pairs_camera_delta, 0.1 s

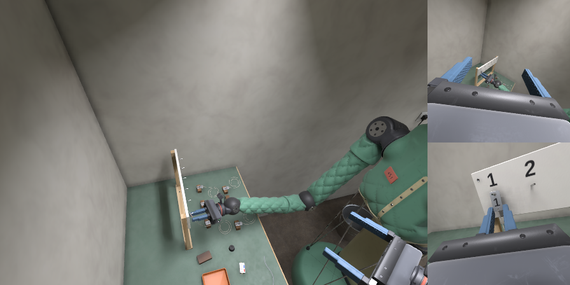R -95 348 1036, -91 12 -41, -39 -61 69, 19. L 287 205 490, -66 -42 62, 74 -48 47, 110. Camera 1203, 0 -74 -68

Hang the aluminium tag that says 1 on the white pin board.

R: position x=+0 y=+0 z=-1 rotation rx=-0.1 ry=+0.0 rz=+0.0 grip=+36 | L: position x=+0 y=+0 z=+0 rotation rx=+0.0 ry=-0.1 rz=+0.0
